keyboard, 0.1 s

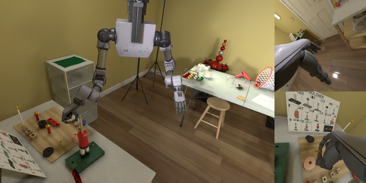R -372 746 800, 9 97 -23, -97 3 -26, 3, tips 16 32 108, 22 56 109, 5 44 67, -12 41 60, -27 39 54. L 363 746 1024, 12 99 -9, 0 9 100, 96, tips 15 12 123, 26 -105 124, 5 -106 125, -16 -106 122, -40 -102 103. Base. Camera 898, 4 51 86, 100 -7 0

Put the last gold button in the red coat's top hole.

R> d14 r8 s21 q5 x3 thumb 0 1 0
